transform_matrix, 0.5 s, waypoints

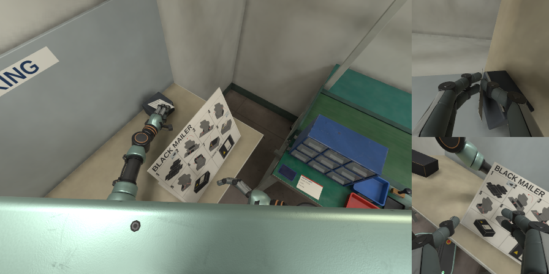R 204 -46 1019, 26 85 -46, 92 -6 39, 75, tips 0 -46 145, 12 45 146, -12 46 147. L 620 207 911, 93 -24 -29, -28 7 -96, 0, tips 0 7 145, 12 -5 146, -12 -6 146. Base. Head 2 62. Camera 115 2 1593, 47 1 -88, 3 -100 0
right matrix: -0.301 0.919 0.255 0.204 0.522 -0.065 0.850 -0.046 0.798 0.389 -0.460 1.019; gripper: 0.075; thumb: 0.000 -0.046 0.145; index: 0.012 0.045 0.146; middle: -0.012 0.046 0.147
left matrix: -0.250 -0.284 0.925 0.620 -0.968 0.074 -0.239 0.207 0.000 -0.956 -0.294 0.911; gripper: 0.000; thumb: 0.000 0.007 0.145; index: 0.012 -0.005 0.146; middle: -0.012 -0.006 0.146
base: 0.000 0.000 0.000
head: 0.032 1.084

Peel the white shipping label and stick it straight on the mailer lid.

right matrix: -0.302 0.918 0.256 0.204 0.523 -0.065 0.850 -0.046 0.797 0.391 -0.461 1.019; thumb: 0.000 -0.047 0.145; index: 0.012 0.046 0.146; middle: -0.012 0.046 0.146
left matrix: -0.251 -0.283 0.926 0.596 -0.968 0.073 -0.240 0.206 0.001 -0.956 -0.293 0.963; thumb: 0.000 -0.002 0.140; index: 0.012 0.002 0.143; middle: -0.012 0.000 0.143
